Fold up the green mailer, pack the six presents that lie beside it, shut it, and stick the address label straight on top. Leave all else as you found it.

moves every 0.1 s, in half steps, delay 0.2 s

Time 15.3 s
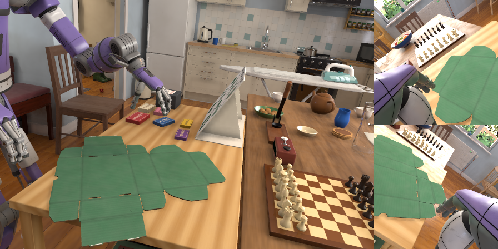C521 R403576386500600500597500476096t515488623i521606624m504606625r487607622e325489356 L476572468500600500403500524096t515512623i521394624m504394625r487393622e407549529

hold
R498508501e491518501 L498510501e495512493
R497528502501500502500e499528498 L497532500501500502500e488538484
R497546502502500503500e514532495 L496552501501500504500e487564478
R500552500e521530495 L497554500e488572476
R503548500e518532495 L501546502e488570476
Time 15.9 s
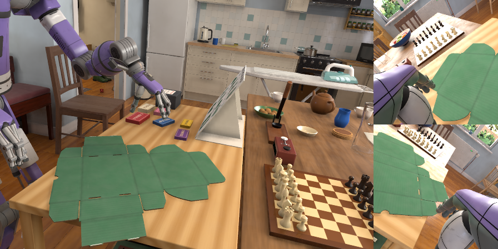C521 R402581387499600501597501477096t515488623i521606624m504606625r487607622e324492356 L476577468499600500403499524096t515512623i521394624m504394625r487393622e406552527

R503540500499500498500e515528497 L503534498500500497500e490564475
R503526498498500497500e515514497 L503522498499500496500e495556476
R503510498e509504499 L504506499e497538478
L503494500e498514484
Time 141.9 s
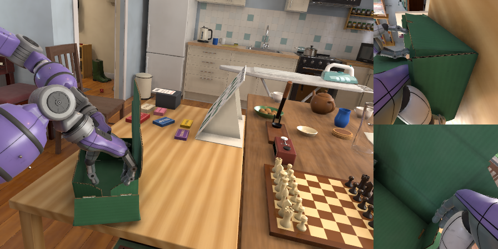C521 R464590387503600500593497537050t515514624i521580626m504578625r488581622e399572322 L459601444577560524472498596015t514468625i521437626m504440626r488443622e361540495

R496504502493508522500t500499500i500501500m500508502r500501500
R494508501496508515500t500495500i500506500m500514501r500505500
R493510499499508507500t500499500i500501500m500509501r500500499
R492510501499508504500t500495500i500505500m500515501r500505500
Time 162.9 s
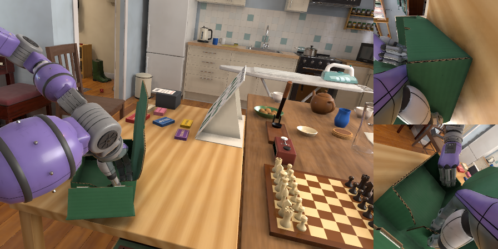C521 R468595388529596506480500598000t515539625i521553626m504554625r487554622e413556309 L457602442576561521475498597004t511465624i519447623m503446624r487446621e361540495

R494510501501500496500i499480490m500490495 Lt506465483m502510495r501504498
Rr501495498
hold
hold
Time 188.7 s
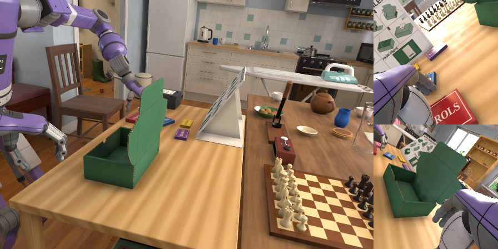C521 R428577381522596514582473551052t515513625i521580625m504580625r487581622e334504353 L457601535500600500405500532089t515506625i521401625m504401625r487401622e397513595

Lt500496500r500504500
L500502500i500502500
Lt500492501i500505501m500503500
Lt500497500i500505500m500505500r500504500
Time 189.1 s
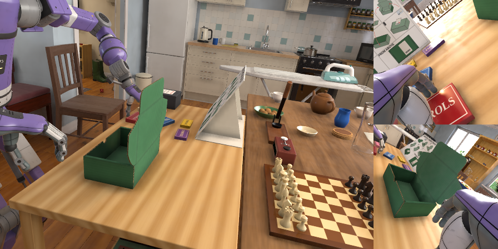C521 R428577381522596514582473551052t515513625i521580625m504580625r487581622e334504353 L457605535501600500405501532079t515501625i521407625m504407625r487406622e397516595

Lt500498500m500505500r500505500
Lt500499499i500503499m500505500r500505500
Li500504500m500505500r500505500
Lt500497500i500505500m500505500r500505500
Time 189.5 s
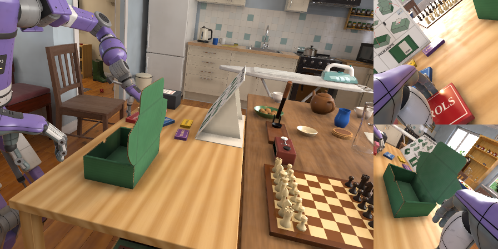C521 R428577381522596514582473551052t515513625i521580625m504580625r487581622e334504353 L457605535501600500405501532069t515496625i521412626m504411625r487410622e397516595

Lt500499500i500501500m501500500r500506500
Lt500491500i500503500m500501500
Lt501483500i500506500m500502500r500501500
Lt500480499i500509500m500504499r500502500
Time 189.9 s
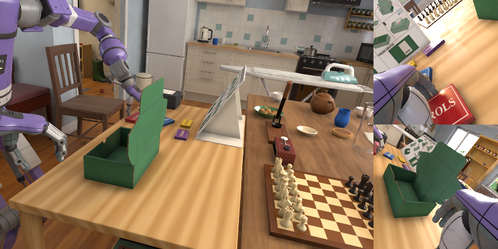C521 R428577381522596514582473551052t515513625i521580625m504580625r487581622e334504353 L457605535501600500405501532067t515497624i521415625m504415625r487416622e397516595

Lm500505499
L500496500i499511499m500506499
L500488500
L500472500
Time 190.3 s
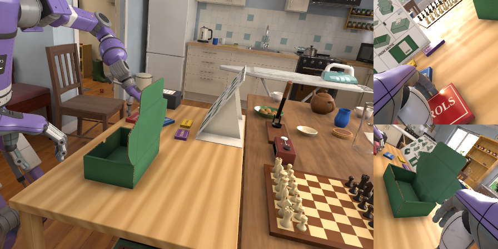C521 R428577381522596514582473551052t515513625i521580625m504580625r487581622e334504353 L457605535501600500405501532064t516494624i521415625m504415625r487415622e397516595

L500454500t500481499i500511500
L500454500
L500474500
hold
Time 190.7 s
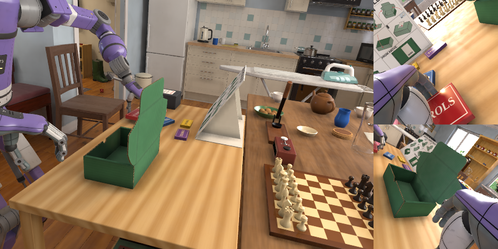C521 R428577381522596514582473551052t515513625i521580625m504580625r487581622e334504353 L457600535501600500405501532064t515494624i521415625m504415625r487415622e396512596

hold
hold
L501476458500522500500t499481499r501503499
L504456416500544500500
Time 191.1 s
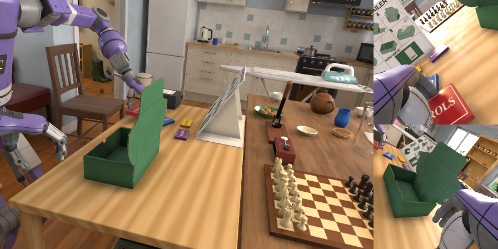C521 R428577381522596514582473551052t515513625i521580625m504580625r487581622e334504353 L457597535501600500405501532064t515494624i521415626m504415625r487415622e395511596

L506458388500554500500
L504476382500552500500e555552464
L505482378500552500500e565552452
L504480380500554500500e570546445
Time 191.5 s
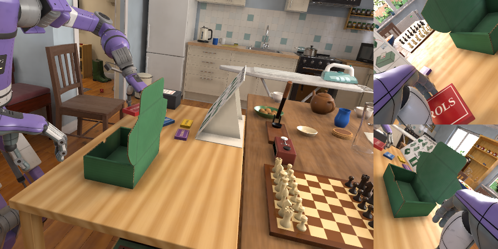C521 R428577381522596514582473551052t515513625i521580625m504580625r487581622e334504353 L458590517500600500419500559064t515494624i521415626m504415625r487415621e400515594

L502478384500556500500
L502476390498556500500
L504474392498558500500
L503476398500556498500
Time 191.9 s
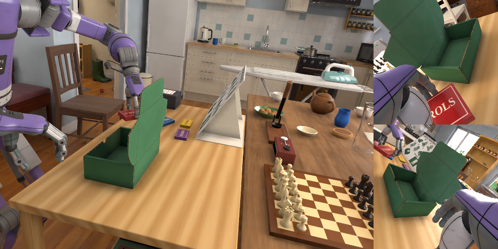C521 R428577381522596514582474551052t515513625i521580625m504580625r487581622e334504353 L459586492500600500449500586064t515494624i521415626m504415625r487415621e414526582

L501478394500556498500
L502480388500556500500
L504486380498550500500
L507494378498542500500e547506375
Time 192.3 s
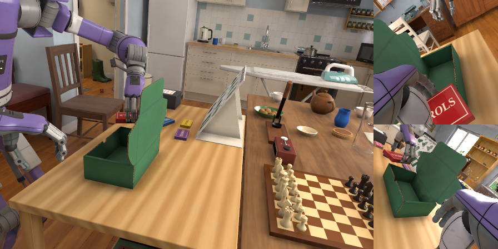C521 R428577381522596514582474551052t515513625i521580625m504580625r487581622e334504353 L460581469500600500489500599064t515494624i521415626m504415625r487415621e428531565

L507508378500528498500e535504370
L506524382500516498500e519510379
L505560406500508498500e499526400
L505590432e486538421
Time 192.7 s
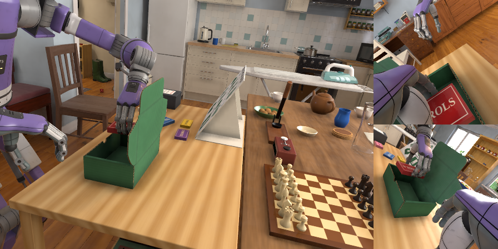C521 R428577381522596514582474551052t515513625i521580625m504580625r487581622e334504353 L461581444500600500516500599064t515494624i521415626m504415625r487415621e439533538

L505594464498500498500e481540451
L501582484
L500564496
L500540500t500486500i500508500m501504500r500502500
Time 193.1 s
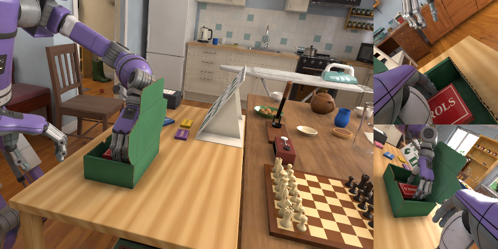C521 R428577381522596514582474551052t515513625i521580625m504580625r487581622e334504353 L462598430500600500519501598064t515494624i521415626m504415625r487415621e437539520

L502522502t500495500i500503500m500501500r500501500
Lt500501500i500499500m500499500r500499500
Lt500501500i500498500r500498500
L500504502t500501500i500498500m500498500r500498500
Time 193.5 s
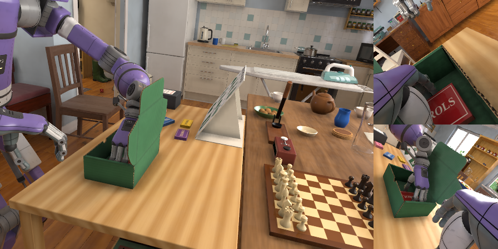C521 R428577381522596514582473551052t515513625i521580625m504580625r487581622e334504353 L462605430500600499518501598066t515495624i521415626m504415625r487415621e435543517

Lt500502500i500498500m500497500r500497500
Lt500505500i500494500m500493500r500493500
Lt500505500i500493500m500493500r500492500
Lt500503500
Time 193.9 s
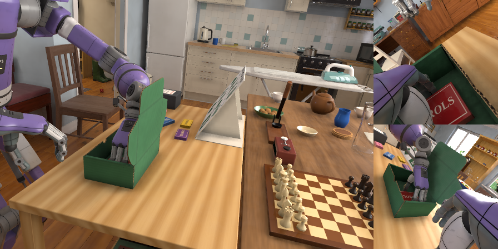C521 R428577381522596514582473551052t515513625i521580625m504580625r487581622e334504353 L462605430500600499518501598071t515498624i521412626m504412625r487412621e435544517

hold
hold
hold
L502468504500490500500
L503436512500480500500
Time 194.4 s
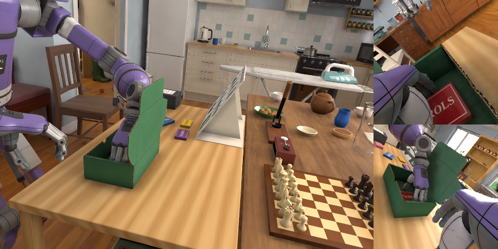C521 R428577381522596514582473551052t515513625i521580625m504580625r487581622e334504353 L462605430500600499518501598081t515502624i521406626m504406625r487405621e435544517

L506426526500476500500
R500500500 L507434539500476502500t500498500i500501500m500501500r500501500
L510446553500478502500t500495501i500502500e509470565
L514460563500480500500t500498500i500501500
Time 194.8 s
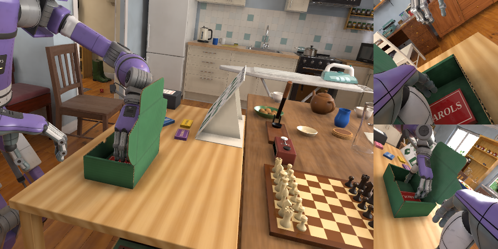C521 R428577381522596514582473551052t515513625i521580625m504580625r487581622e334504353 L463593434501600499504501600081t515502624i521406626m504406625r487405621e437540524

L515472571500482500500t500495500i500502500m500502500
L515482575500482502500t500501500i500499500m500501500
L517488577500482502500t500502500i500499500
L517492577502482500500m500499500
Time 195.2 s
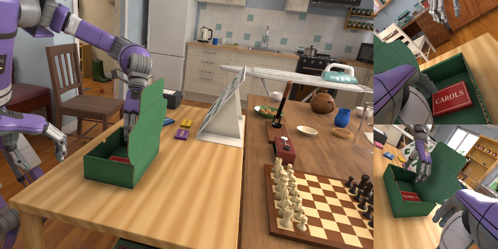C521 R428577381522596514582473551052t515513625i521580625m504580625r487581622e334504353 L465585448501600499490501599074t515497625i521408626m504407625r487406621e438535539

L515494577502482500500
L514498579500482500500
L514502579500482500500e473484564
L513504577500480502500e474482558
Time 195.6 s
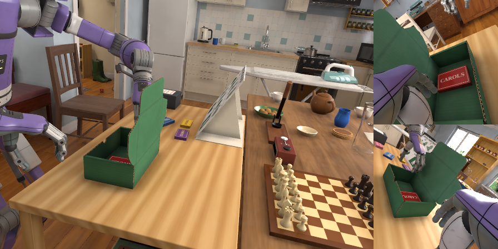C521 R428577381522596514582473551052t515513625i521580625m504580625r487581622e334504353 L469583465501600499476501597078t515499625i521407626m504407625r487406621e434533554

L512508579500478502500
L511512577500478500500
L515512577500478500500
L517512577500480500500
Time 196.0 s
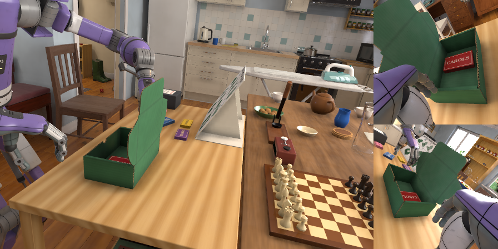C521 R428577381522596514582473551052t515513625i521580625m504580625r487581622e334504353 L471585481500600499462501592078t515499625i521407626m504407625r487406621e427530567

L519512577502480500500
L519510576502480500500
L523508574500482500500
L525506574500482500500
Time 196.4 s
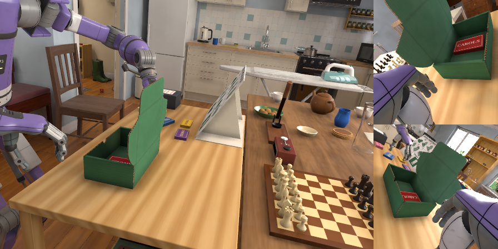C521 R428577381522596514582473551052t515513625i521580625m504580625r487581622e334504353 L475587498501600500448501585078t515499625i521407626m504407625r487406621e420527577

L525506576500482500500
L527504576500482500500
L529506572500482500500
L527512570500480500500
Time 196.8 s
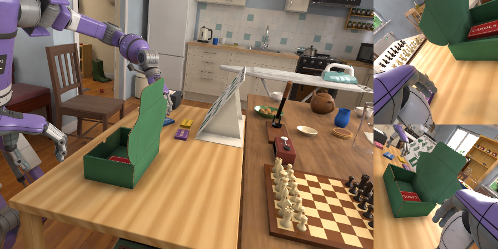C521 R428577381522596514582473551052t515513625i521580625m504580625r487581622e334504353 L480588514501600499437501577078t515499625i521407626m504407625r487406621e414524583

L525524566500474500500e489488511
L520532556502472500500
L514524535502480500500
hold
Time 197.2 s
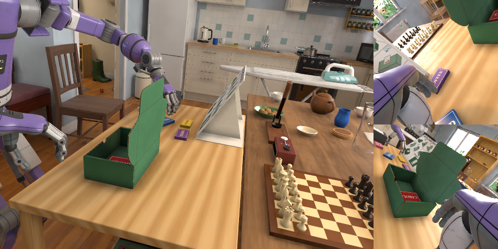C521 R428577381522596514582473551052t515513625i521580625m504580625r487581622e334504353 L485592528500600499425501566078t515499625i521407626m504407625r487406621e411522586

hold
hold
hold
L502520504500502500500
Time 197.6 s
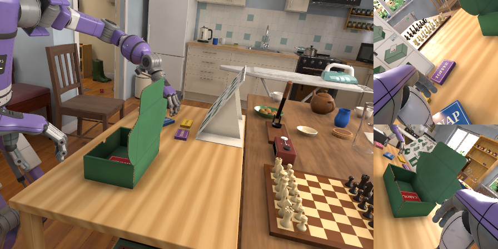C521 R428577381522596514582473551052t515513625i521580625m504580625r487581622e334504353 L486594531500600500421500561078t515499625i521407626m504407625r487406621e410522587

L501540508500504500500
L500552506
L500546502t500499500i500502500m500503500r500504500
L500530500t500497500i500504500m500505500r500506500
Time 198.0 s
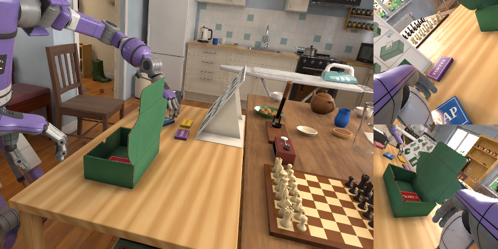C521 R428577381522596514582473551052t515513625i521580625m504580625r487581622e334504353 L487600532500600500422500562078t515499625i521407626m504407625r487406621e411523586

L500516500i500504500m500505500r500506500
Lt500497500i500504500m500504500
L500502500t500497500m500502500
Lt500499500i500501500
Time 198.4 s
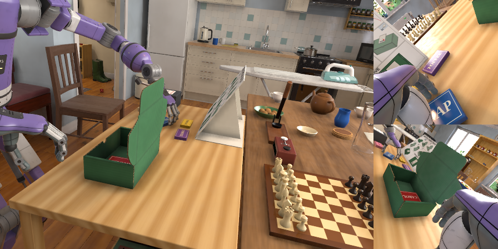C521 R428577381522596514582473551052t515513625i521580625m504580625r487581622e334504353 L487605532500600500422500563071t515497625i521411626m504412625r487412621e411526584

Lt500494500i500503500m500502500r500505500
Lt500497500i500504500m500505500
Lt500497500i500504500m500505500r500505500
Lt500497500i500504500m500505500r500505500
Li500504500m500505500r500505500
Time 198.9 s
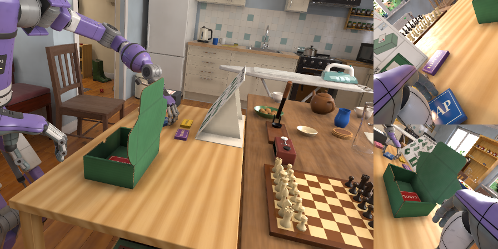C521 R428577381522596514582473551052t515513625i521580625m504580625r487581622e334504353 L487605532500600500422500563062t515492625i521415626m504415625r487416621e411526584

Lt500497500i500505500m500505500r500505500
Lt500501500i500505500m499500500r500500501
Li500501500m500499500r500499500
Lt500493499i500502499m500502499r500501500
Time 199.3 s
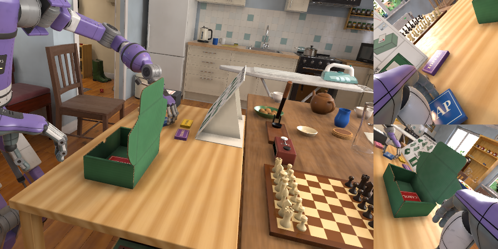C521 R428577381522596514582473551052t515513625i521580625m504580625r487581622e334504353 L487605532500600500422500563056t515491625i521420626m504420626r487422621e411526584

Lt501485499i500506499m500505499
Lt501481498i500509499m500506499r500503500
Lt501483498
L500496500t500482498i500511499m500507499
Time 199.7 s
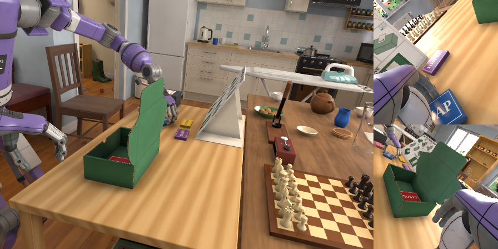C521 R428577381522596514582473551052t515513625i521580625m504580625r487581622e334504353 L487605532500600500422500563054t515490624i521421625m504421625r487421622e411526584

L500488500r500503499
L500472500
L500454500
L502454500
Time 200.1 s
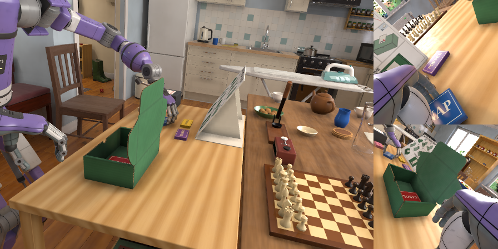C521 R428577381522596514582473551052t515513625i521580625m504580625r487581622e334504353 L487604532500600500422500563053t516489624i521421625m504421625r487422622e411526585

L500476500
hold
hold
L495456482500514500500
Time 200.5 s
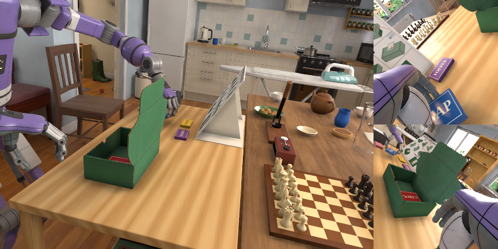C521 R428577381522596514582473551052t515513625i521580625m504580625r487581622e334504353 L487597532500600500422500563053t516489624i521421625m504421625r487423621e410523586

L487416455500530500500
L477416424500536500500
L469446400500534500500
L466466383500532500500e536510468
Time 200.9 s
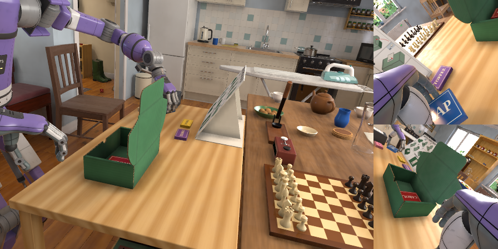C521 R428577381522596514582473551052t515513625i521580625m504580625r487581622e334504353 L486588528501600500429501570053t516489624i521421625m504421625r487423621e410521587

L466474383500530500500e545510459
L466480379498532502500
L468484381498534502500
L468484379498536500500
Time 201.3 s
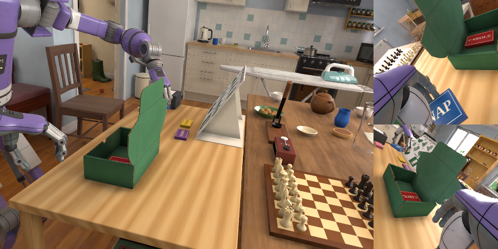C521 R428577381522596514582474551052t515513625i521580625m504580625r487581622e334504353 L479579505501600500447500585053t516489624i521421625m504421625r487423621e418522581

L470488382500536500500
L472492380500532500500
L474498382500528500500e546514411
L478516386498530500500t499482498i499510499m501507499r501502500e539516408
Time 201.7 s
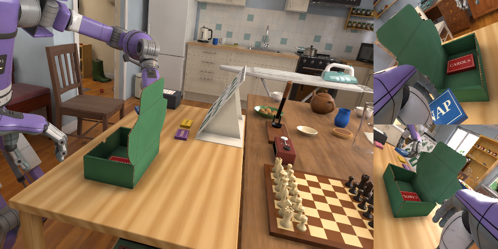C521 R428577381522596514582474551052t515513625i521580625m504580625r487581622e334504353 L472576480500600499471501596053t516489624i521421625m504421625r487423621e429527566

L479540398498530500500
L485576427500532500500
L491600457500532500500
L495602480498528498500
